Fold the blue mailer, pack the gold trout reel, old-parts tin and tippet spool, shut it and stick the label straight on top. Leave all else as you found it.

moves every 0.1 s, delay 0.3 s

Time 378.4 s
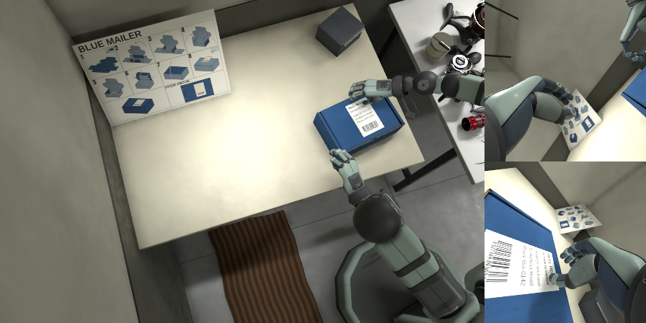C573 R588792390466594506407465515033t515517605i518563605m503564605r489564602e675720349 L561773337455556569519582445014t513474605i520448605m506447605r492466555e563700281

R504499496t493493500
R506495491t492493501
R507500488t494493501
R507507487t498496500
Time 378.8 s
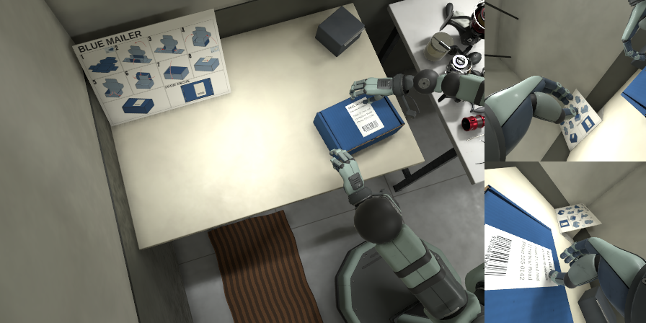C573 R588792391466594506407466516031t517520604i518563605m503564605r489564602e675721349 L562773337455556569518582445014t513474605i520448605m506447605r492466555e563700281

R505508490t502498500
Rt505496501
Rt506494501
R501505497t507493502
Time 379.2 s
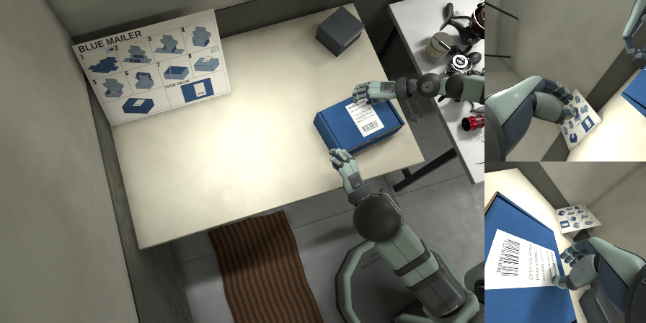C573 R590792388466594506408465516033t506517604i518563605m503564605r489564602e677716349 L561773337455557569518582445014t513474605i520448605m506447605r492466555e563700281

R503499492t509492502
R506495487t510491502
R507500486t508492501
R506508488t502497500
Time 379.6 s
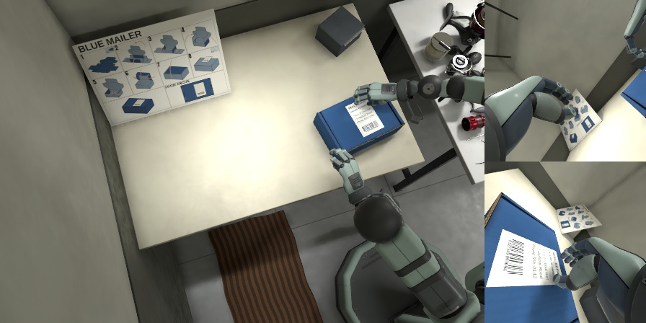C573 R591792387466594507407465515032t507519603i518563605m503564605r489564602e677716349 L562773337455557569518582445014t513474605i520448605m506447605r492466555e563700281

R504509491t499501500
Rt499500500
hold
R499506497
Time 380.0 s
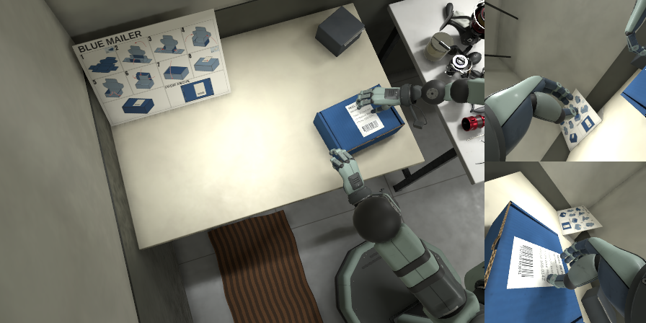C573 R593792383466594506408465516037t515514605i518563605m503564605r489564602e679712350 L561773337455556569518582445014t513474605i520448605m506447605r492466555e563700281

R495500495
R489495493t502496501
R486500492t502496501
R487507493t500499500
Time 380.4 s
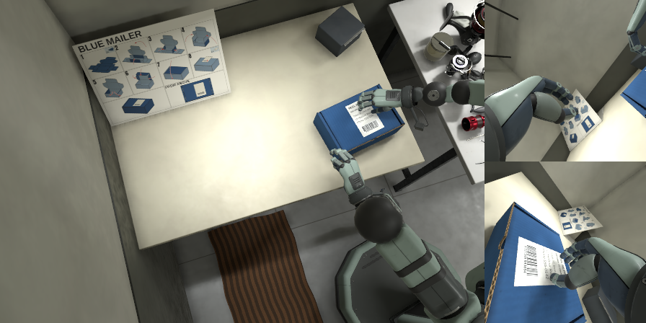C573 R593792382466594506407466516033t512517604i518563605m503564605r489564602e679712350 L562773337455556569518582445014t513474605i520448605m506447605r492466555e563700281

R494508494t499501500
hold
Rt502501500
R498508499t503501500
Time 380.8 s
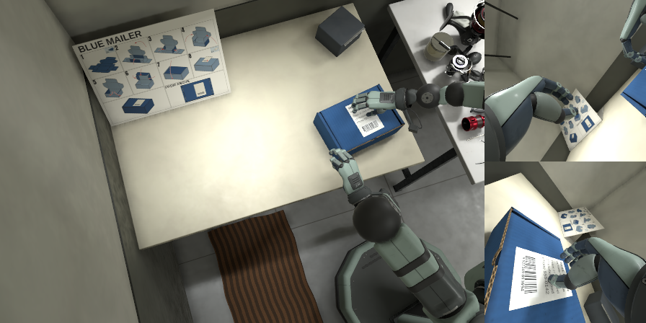C573 R588791380466594506407466516037t513513605i518563605m503564605r489564602e676712349 L561773337455556569518582445014t513474605i520448605m506447605r492466555e563700281

hold
hold
Rt503501501
hold
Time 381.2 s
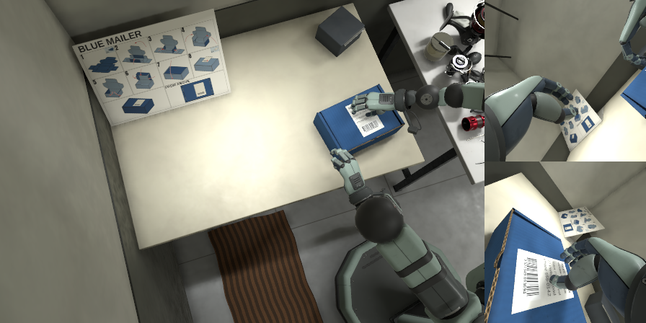C573 R588792379467594506407466516036t511515604i518563605m503564605r489564602e675712348 L562773337455556569518582445014t513474605i520448605m506447605r492466555e563700281

hold
Rt503501501
L498500500
hold
Rt503500500 L498500500
Rt503500500
hold
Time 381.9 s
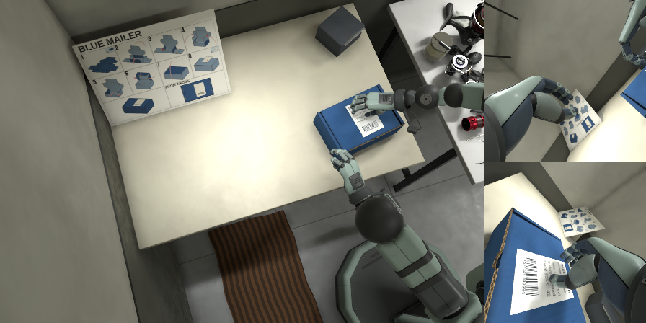C573 R588792379467594506407466516035t512516605i518563605m503564605r489564602e675712348 L562773337455556569518582445014t513474605i520448605m506447605r492466555e563700281

hold
R494500494t503499501 L500500499
R488495492
R485500491t503498501
